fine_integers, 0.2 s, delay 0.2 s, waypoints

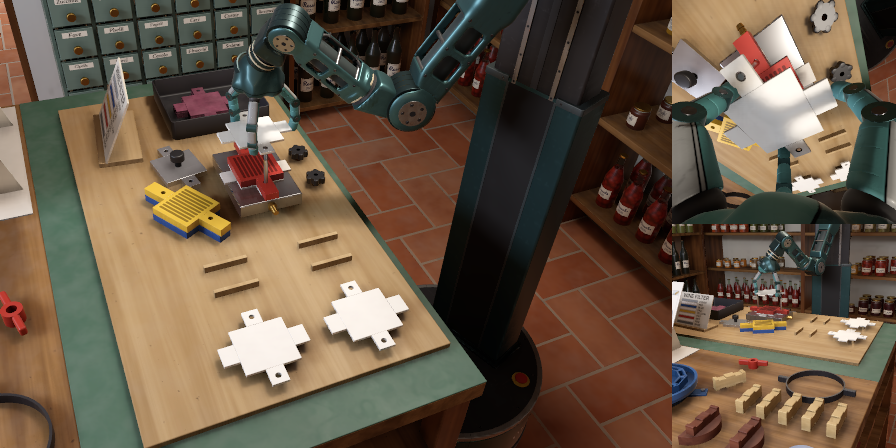R 400 -304 145, -1 0 -100, -17 99 0, 110, tips 0 -64 153, 57 33 152, -52 30 153. Base. Camera 1082 557 856, -55 -52 -65, -72 69 6
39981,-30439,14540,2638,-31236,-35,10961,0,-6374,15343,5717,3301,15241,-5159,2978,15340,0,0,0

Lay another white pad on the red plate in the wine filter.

40006,-30454,12606,2636,-31245,-30,9477,0,-6069,15359,4379,2507,15318,-4332,2444,15347,24,0,4
